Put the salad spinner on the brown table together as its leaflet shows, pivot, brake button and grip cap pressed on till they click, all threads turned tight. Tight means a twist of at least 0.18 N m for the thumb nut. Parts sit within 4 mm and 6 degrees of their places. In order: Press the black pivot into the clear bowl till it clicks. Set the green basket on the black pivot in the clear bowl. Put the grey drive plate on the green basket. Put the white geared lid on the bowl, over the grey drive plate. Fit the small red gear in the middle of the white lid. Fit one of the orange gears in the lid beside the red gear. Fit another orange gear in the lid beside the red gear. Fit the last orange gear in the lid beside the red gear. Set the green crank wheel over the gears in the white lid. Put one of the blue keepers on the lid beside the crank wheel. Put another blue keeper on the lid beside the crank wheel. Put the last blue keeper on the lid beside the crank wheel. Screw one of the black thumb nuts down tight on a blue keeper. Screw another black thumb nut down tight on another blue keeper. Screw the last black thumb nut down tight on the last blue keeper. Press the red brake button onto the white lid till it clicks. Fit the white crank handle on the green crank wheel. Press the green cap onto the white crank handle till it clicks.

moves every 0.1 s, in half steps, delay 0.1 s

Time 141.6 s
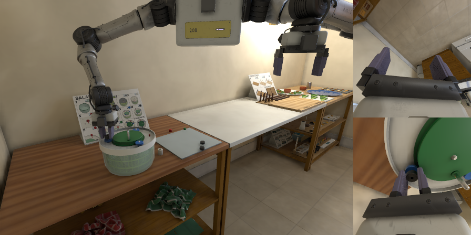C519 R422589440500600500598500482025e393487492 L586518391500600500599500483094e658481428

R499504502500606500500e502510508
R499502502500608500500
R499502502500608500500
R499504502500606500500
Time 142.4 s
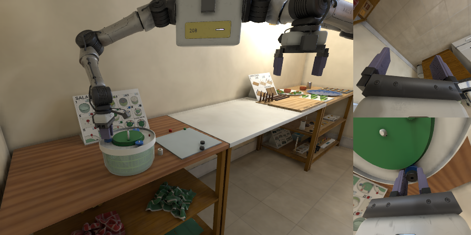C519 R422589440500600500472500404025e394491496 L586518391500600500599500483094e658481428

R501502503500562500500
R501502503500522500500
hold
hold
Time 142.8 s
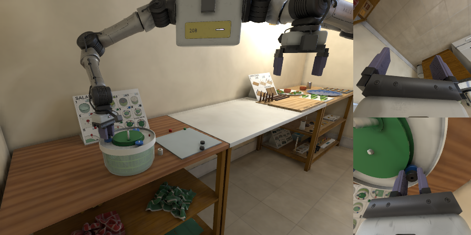C519 R422589440500600500455500411025e394491497 L586518391500600500599500483094e658481428

R500502500500500500510
R500502500500500500508
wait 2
R500502500
hold
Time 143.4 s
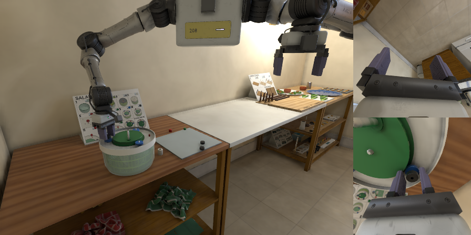C519 R422589440500600500455500411033e394492497 L586518391500600500599500483094e658481428

R500500500500476500500
R500500500500432500500
R501500498500402500500e497488486
R501500498500394500500
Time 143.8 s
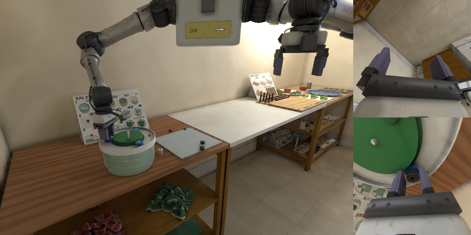C519 R422589440500600500496500400033e394490496 L586518391500600500599500483094e658481428

R501498498500394500500
R502500501500392500500
R500500500500392500500
R500500500500392500500e498486484
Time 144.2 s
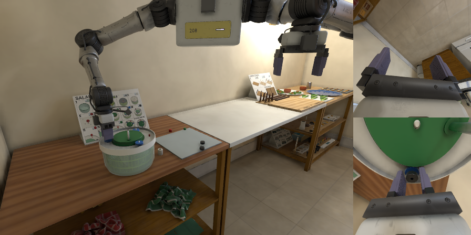C519 R422589440500600500576500435033e393489494 L586518391500600500599500483094e658481428

R500500500500394500500
R501500498500394500500
R502500501502392501500
R500500500500392500500
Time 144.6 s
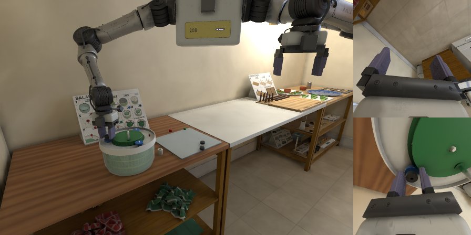C519 R422589440500600500600500500033e393486491 L586518391500600500599500483094e658481428

R500500500500392500500
R500500500500392500500e499488487
R500500500500392500500
R498500499500394500500
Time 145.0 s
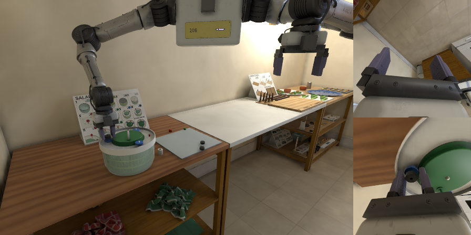C519 R422589440500600500569500572033e393484489 L586518391500600500599500483094e658481428

R499500502500392500500
R500500500500392500500e500486483
R500500500500392500500
R501498498500394500500
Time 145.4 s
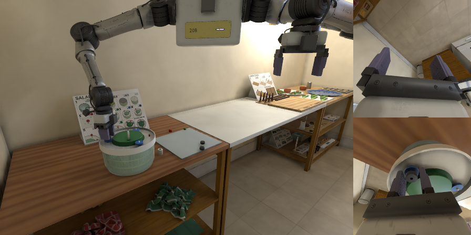C519 R422589440500600500485500599033e393482486 L586518391500600500599500483094e658481428

R501500503502394501500
R500500500500392500500
R500500500500392500500e501486484
R500500500500394500500
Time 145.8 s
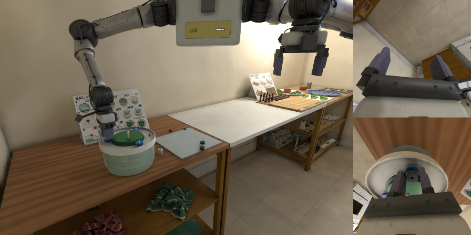C519 R422589440500600500425500566033e393480483 L586518391500600500599500483094e658481428

R501500498500392500500
R500500500500392500500
R499500502500418500467e500500500
R500500500500460500500
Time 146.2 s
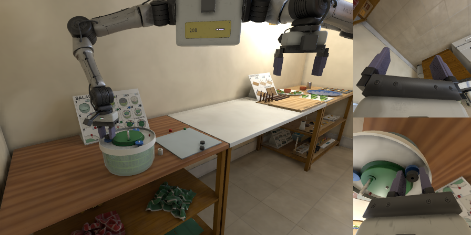C519 R422589440500600500400500498033e393478481 L586518391500600500599500483094e658481428

hold
hold
hold
R498498499500500500500
R499500497500524500500
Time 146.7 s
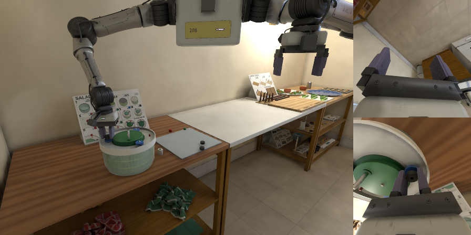C519 R422589440500600500400500493025e393478481 L586518391500600500599500483094e658481428

R500500500500568500500
R500500500500598500500
R500500500500606500500
R500500500500606500500
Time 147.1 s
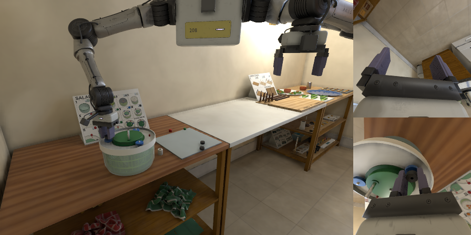C519 R422589440500600500411500545025e393481484 L586518391500600500599500483094e658481428

R500500500500606500500
R500500500500608500500e499506509
R499500502500608500500
R499500502500608500500
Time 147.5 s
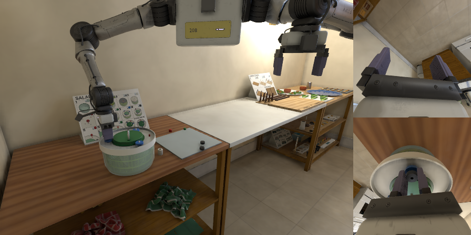C519 R422589440500600500470500595025e393483487 L586518391500600500599500483094e658481428

R499500502500608500500
R500500500500608500500
R500500500500606500500
R500500500500608500500e500506507
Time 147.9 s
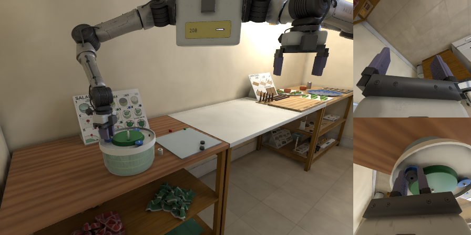C519 R422589440500600500557500582025e393486490 L586518391500600500599500483094e658481428

R500500500500608500500
R500500500500608500500
R500500500500608500500
R502500501500606500500
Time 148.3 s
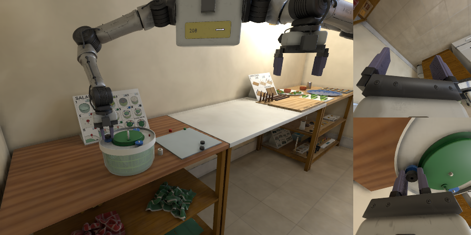C519 R422589440500600500599500516025e393487493 L586518391500600500599500483094e658481428

R502500501500608500500
R501500498500608500500e502506504
R501500498500608500500
R501500498500608500500
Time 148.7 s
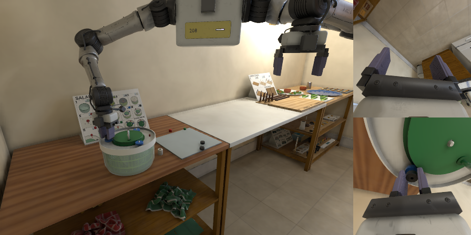C519 R422589440500600500586500448025e394489494 L586518391500600500599500483094e658481428

R502500501500608500500
R502500501500608500500
R500500500500608500500e502506508
R500500500500608500500
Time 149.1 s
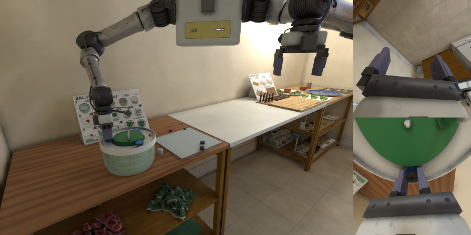C519 R422589440500600500521500402025e394491497 L586518391500600500599500483094e658481428

R500500500500606500500
R500500500500584500500
R500500500500540500500
R501500498500510500500
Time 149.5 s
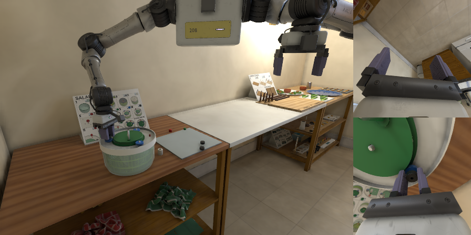C519 R422589440500600500456500410025e395493499 L586518391500600500599500483094e658481428

hold
hold
R500500500500500500510
R500500500500500500508
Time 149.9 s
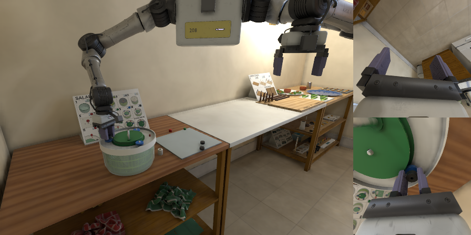C519 R422589440500600500455500411025e395493499 L586518391500600500599500483094e658481428

hold
hold
R500500500500476500500
R500500500500432500500e497490491
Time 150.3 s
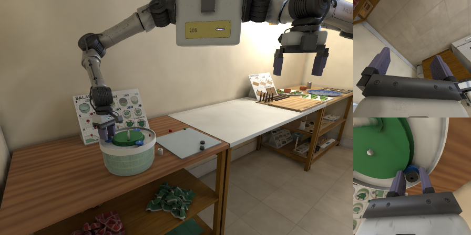C519 R422589440500600500468500405033e395493498 L586518391500600500599500483094e658481428

R500500500500400500500
R498498499500390500500
R500500500500390500500
R500500500500390500500
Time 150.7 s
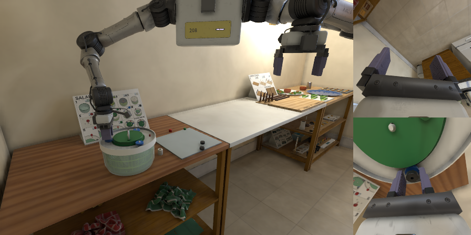C519 R422589440500600500537500407033e394491496 L586518391500600500599500483094e658481428

R500500500500390500500e498488484
R500500500502392501500
R499500497502392501500
R500500500500390500500
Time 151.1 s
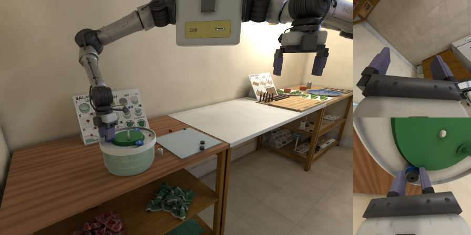C519 R422589440500600500596500473033e394489494 L586518391500600500599500483094e658481428

R500500500500390500500
R499500502500390500500e497488486
R501500498501390498500
R500498500500390500500
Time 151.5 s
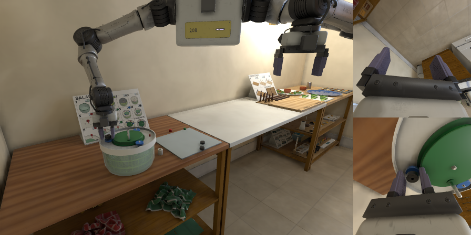C519 R422589440500600500585500553033e393486491 L586518391500600500599500483094e658481428

R500500500500390500500
R502500501500390500500
R501500498500390500500e501488481
R500500500500390500500
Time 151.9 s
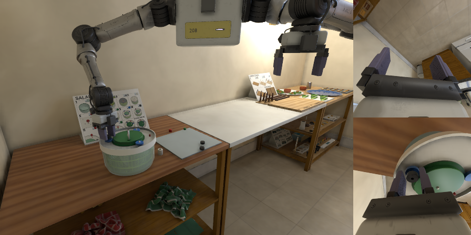C519 R422589440500600500529500596033e393484489 L586518391500600500599500483094e658481428

R498500499500390500500
R499500502500390500500
R500500500500390500500
R500498500500390500500
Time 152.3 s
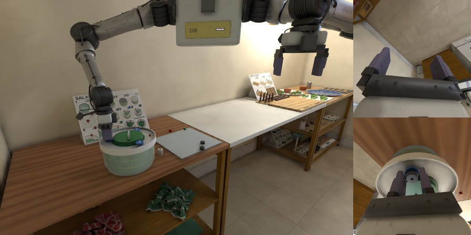C519 R422589440500600500441500581033e393482486 L586518391500600500599500483094e658481428

R500500500500390500500e501488484
R500500500500392500500
R500500500500392500500
R500500500500390500500e501486484
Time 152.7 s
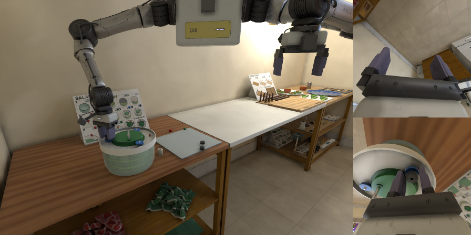C519 R422589440500600500401500512033e393480483 L586518391500600500599500483094e658481428

R500500500500390500500
R500500500500390500500
R500500500500414500500
R500500500500458500500
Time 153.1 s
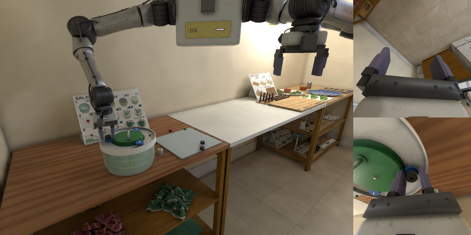C519 R422589440500600500416500446033e394478480 L586518391500600500599500483094e658481428

hold
hold
R500500500500502500467
hold
R500500500500500500500
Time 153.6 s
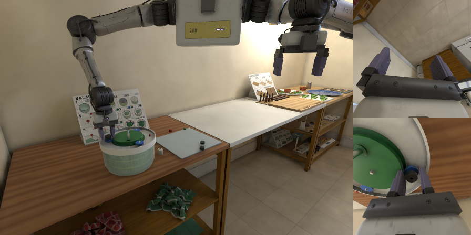C519 R422589440500600500416500445031e394477480 L586518391500600500599500483094e658481428

hold
hold
hold
R500500500500524500500e500500500
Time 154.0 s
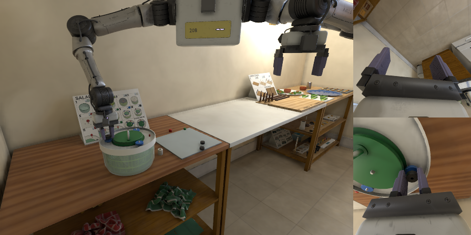C519 R422589440500600500416500445025e394477480 L586518391500600500599500483094e658481428

R500500500500568500500
R500500500500600500500
R500500500500608500500
R500500500500608500500
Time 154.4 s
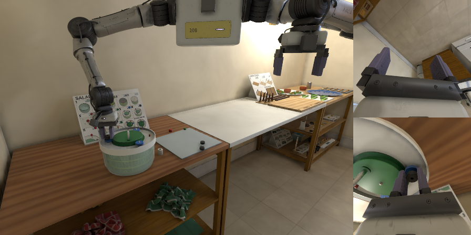C519 R422589440500600500400500506025e393480483 L586518391500600500599500483094e658481428

R500500500500610500500e498510513
R500500500500610500500
R500500500500610500500
R500500500500610500500
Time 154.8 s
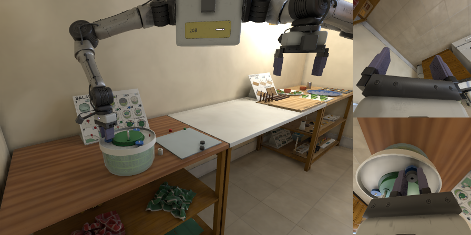C519 R422589440500600500445500583025e393482486 L586518391500600500599500483094e658481428

R500500500500610500500e500508510
R500500500500610500500
R500500500500610500500
R500500500500610500500
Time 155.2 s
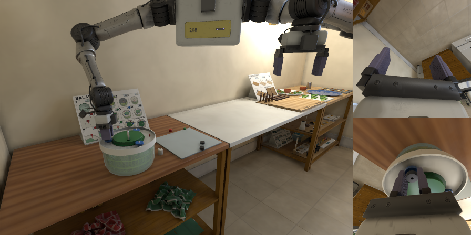C519 R422589440500600500514500599025e393484489 L586518391500600500599500483094e658481428

R500500500500608500500
R500500500500610500500e500506507
R500500500500610500500
R500500500500610500500
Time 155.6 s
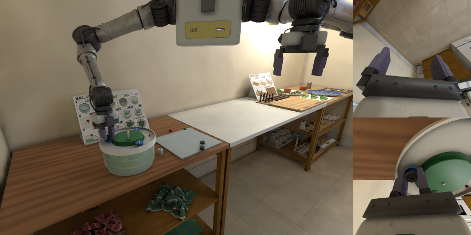C519 R422589440500600500582500558025e393486491 L586518391500600500599500483094e658481428

R500500500500610500500
R500500500500610500500
R500500500500610500500
R500500500500610500500e501506506
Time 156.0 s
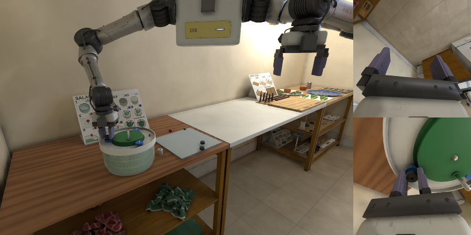C519 R422589440500600500598500479025e394489494 L586518391500600500599500483094e658481428

R500500500500608500500
R500500500500610500500
R500500500500610500500
R500500500500610500500
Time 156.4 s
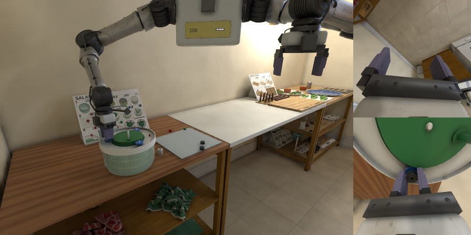C519 R422589440500600500551500414025e394491496 L586518391500600500599500483094e658481428

R500500500500610500500e502508504
R500500500500610500500
R500500500500608500500
R502500501500584500500
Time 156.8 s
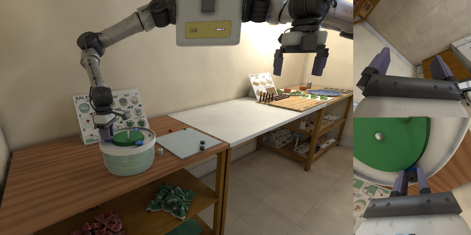C519 R422589440500600500465500406025e394492498 L586518391500600500599500483094e658481428

R500500500500542500500
hold
hold
R500500500500500500510
R500500500500500500508
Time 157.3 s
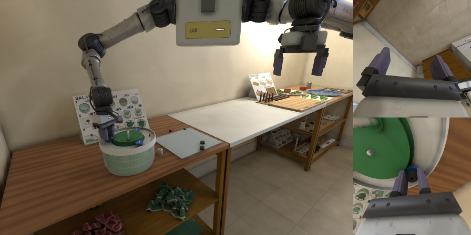C519 R422589440500600500455500411025e395493498 L586518391500600500599500483094e658481428

hold
hold
R500500500500492500500
R500500500500454500500
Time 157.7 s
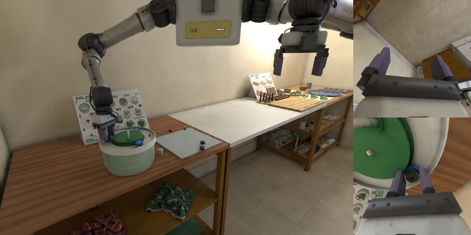C519 R422589440500600500457500410033e394493498 L586518391500600500599500483094e658481428

R500500500500414500500
R500500500500394500500e497488486
R500500500500390500500
R500500500500390500500
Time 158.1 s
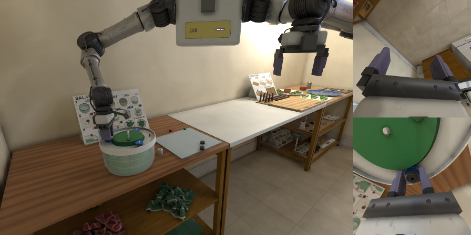C519 R422589440500600500527500404033e394491496 L586518391500600500599500483094e658481428

R500500500500390500500
R500500500500390500500
R499498497500392500500e498488484
R500500500502392501500
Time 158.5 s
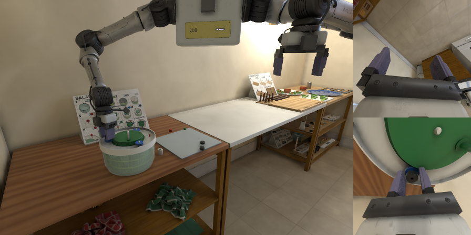C519 R422589440500600500589500454033e394489494 L586518391500600500599500483094e658481428

R500500500500390500500
R502500501500390500500
R500500500500390500500
R500500500500390500500e498488484
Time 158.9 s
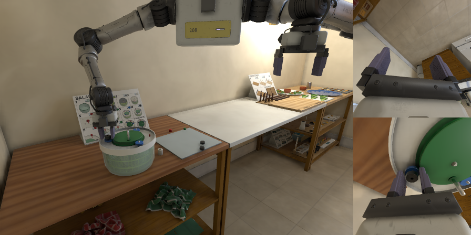C519 R422590440500600500590500544033e393487492 L586518391500600500599500483094e658481428

R500500500500390500500
R500498500500390500500
R500500500500392500500
R500500500500390500500
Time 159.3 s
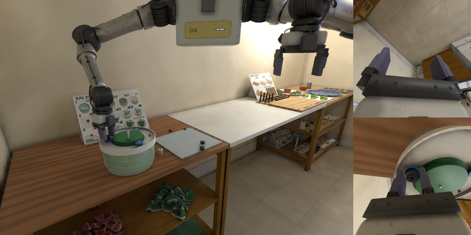C519 R422589440500600500529500596033e393485490 L586518391500600500599500483094e658481428

R500500500500390500500e500486483
R500500500500390500500
R499500497500390500500
R500500500500390500500
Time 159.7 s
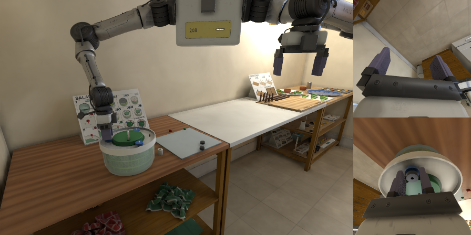C519 R422590440500600500449500586033e393483486 L586518391500600500599500483094e658481428

R500500500500392500500
R500500500500390500500
R500500500500390500500e502486479
R500500500500390500500
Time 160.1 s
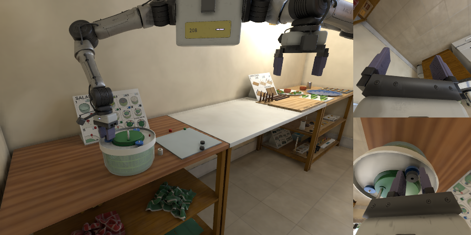C519 R422590440500600500405500531033e393480483 L586518391500600500599500483094e658481428

R500500500500392500500
R500500500500392500500
R500500500500398500500
R500498500500436500500
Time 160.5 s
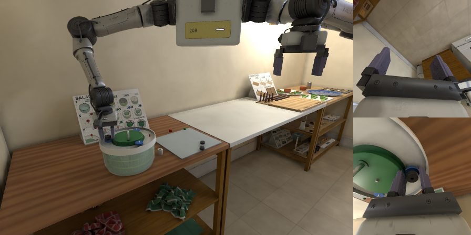C519 R422590440500600500411500454033e394478480 L586518391500600500599500483094e658481428

R500500500500476500500
hold
R500500500500502500467
hold
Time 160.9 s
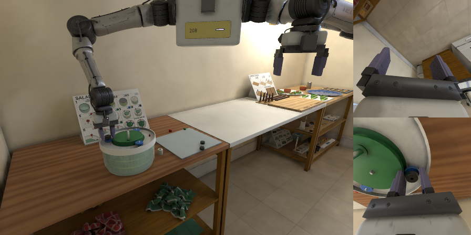C519 R422589440500600500416500445033e394478479 L586518391500600500599500483094e658481428

hold
hold
hold
hold
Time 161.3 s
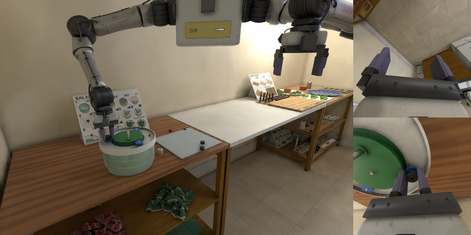C519 R422589440500600500416500445026e394478480 L586518391500600500599500483094e658481428

R500500500500506500500
R500500500500544500500e499502504
R500500500500586500500
R500500500500606500500
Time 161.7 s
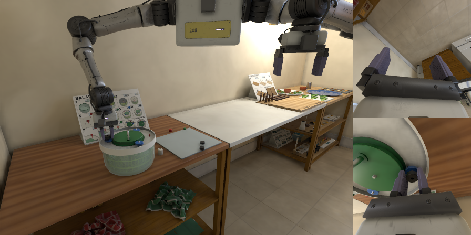C519 R422589440500600500403500475025e394478481 L586518391500600500599500483094e658481428

R502500501500610500500
R502500501500610500500
R500500500500610500500e498508513
R500500500500610500500
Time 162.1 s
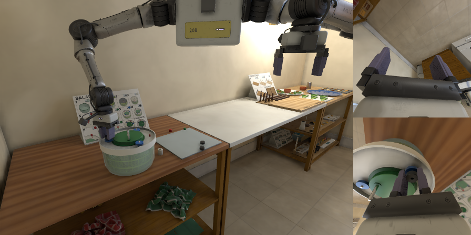C519 R422589440500600500422500562025e393481485 L586518391500600500599500483094e658481428

R500500500500610500500
R500500500500610500500
R500500500500610500500
R500500500500610500500e500508507
